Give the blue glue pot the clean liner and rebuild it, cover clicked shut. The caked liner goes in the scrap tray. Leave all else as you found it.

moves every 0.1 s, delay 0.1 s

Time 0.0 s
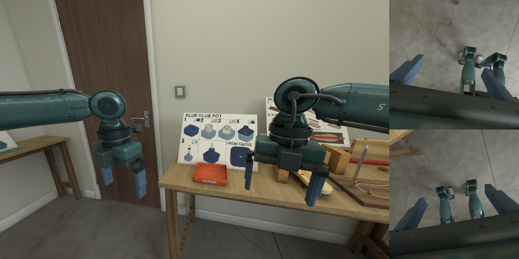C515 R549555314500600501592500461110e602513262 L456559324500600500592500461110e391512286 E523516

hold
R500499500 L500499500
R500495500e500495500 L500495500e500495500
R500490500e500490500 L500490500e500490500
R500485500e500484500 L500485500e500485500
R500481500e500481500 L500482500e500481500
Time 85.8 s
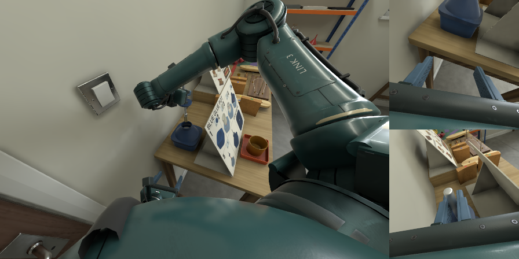C546 R495571376547540579586500449011e536514334 L476631311518548586598499480078e424612202 E473546

hold
R500509500
R500520500
R501533500
R501542500
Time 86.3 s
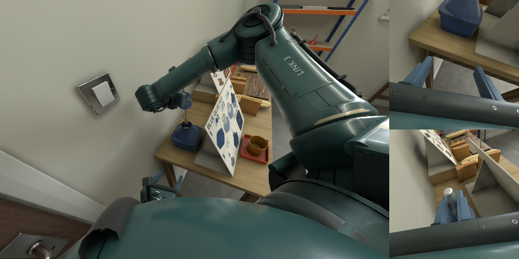C546 R495575376547541578586500449011e535516335 L476631311518548586598499480078e424612202 E473546

R501547500
R500546499
R500537499
R500525499
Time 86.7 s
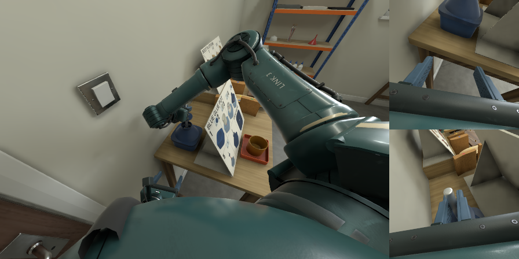C546 R496593376547540578586500449011e531528336 L476631311518548586598499480078e424612202 E473546

R501512500
hold
R500500500
hold
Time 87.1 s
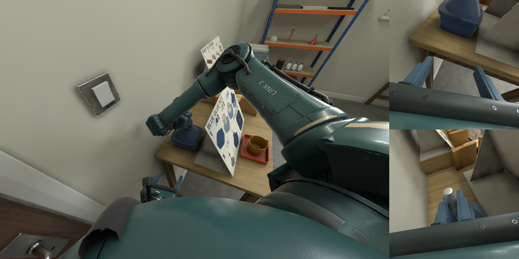C546 R496600376547540579586500449011e529532336 L476631311518548586598499480078e424612202 E473546

hold
R500503499
R500506499
R500508499
R500507500
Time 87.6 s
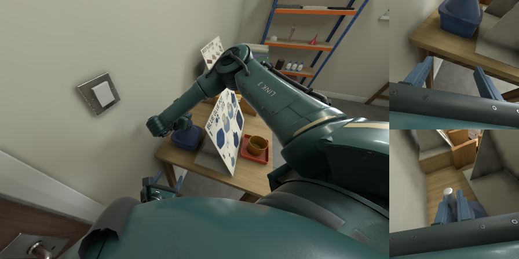C546 R496602376547540579586500449011e529533336 L476631311518548586598499480078e424612202 E473546

hold
hold
hold
R501500500500500500540
R501500500500500500540
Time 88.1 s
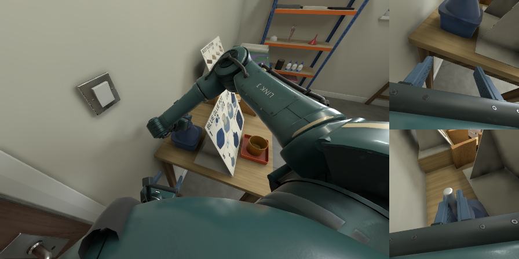C546 R496603376547541579586500449011e528534336 L476631311518548586598499480078e424612202 E473546

R500500500500500500540
R500500500500500500536
hold
hold
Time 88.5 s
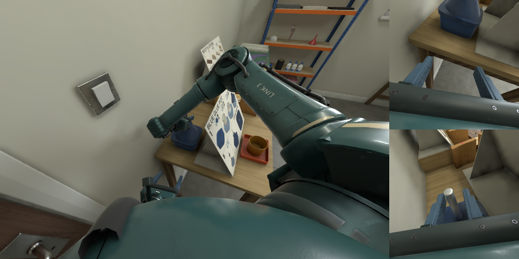C546 R496603376547541579586500449038e529534336 L476631311518548586598499480078e424612202 E473546

hold
hold
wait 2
R498499497
R494497491
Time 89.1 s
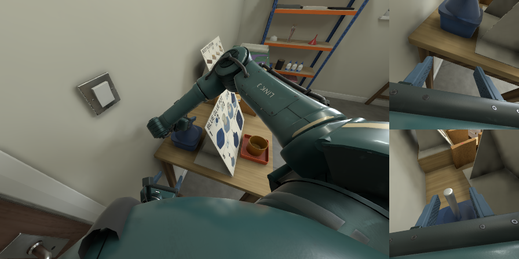C546 R496603376547541579586500449056e528534336 L476631311518548586598499480078e424612202 E473546

R488495481
R482493471
R479491465
R479490463
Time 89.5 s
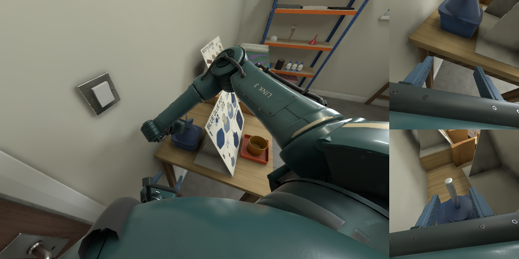C546 R492601369547541579586500449056e525533335 L476631311518548586598499480078e424612202 E473546

R482492469e480497491
R487494477e480493490
R492496487e486491492
R497499495e493496496
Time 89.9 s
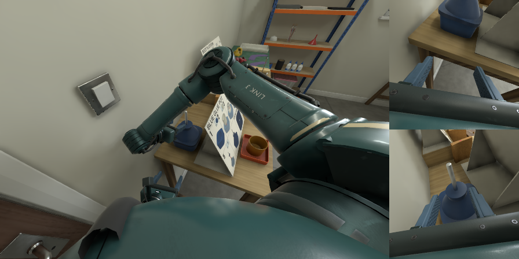C546 R484598355547541579586500449056e515531331 L476631311518548586598499480078e425612202 E473546

Re499497499
hold
hold
hold
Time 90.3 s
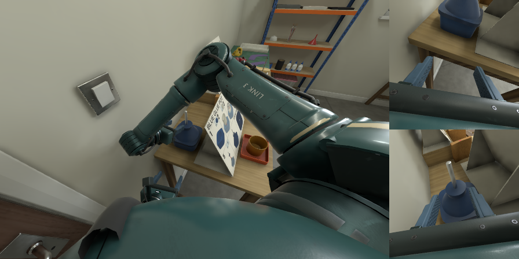C546 R483598354547541578586500449056e515530330 L476631311518548586598499480078e424612202 E473546

hold
hold
hold
hold
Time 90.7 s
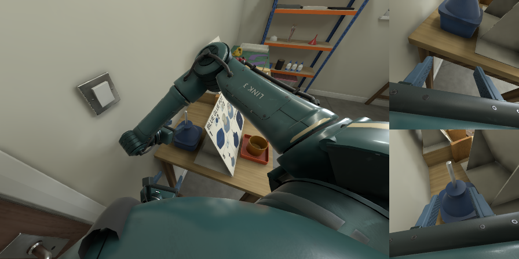C546 R483598354547541578586500449056e515530330 L476631311518548586598499480078e424612202 E473546

hold
hold
hold
hold
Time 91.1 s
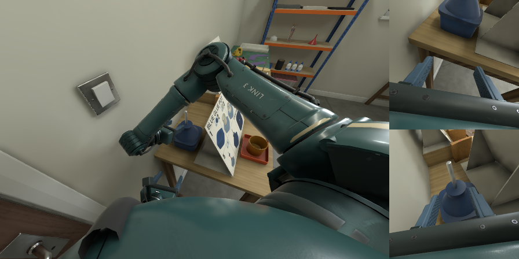C546 R483598354547541578586500449056e515530330 L476631311518548586598499480078e424612202 E473546

done
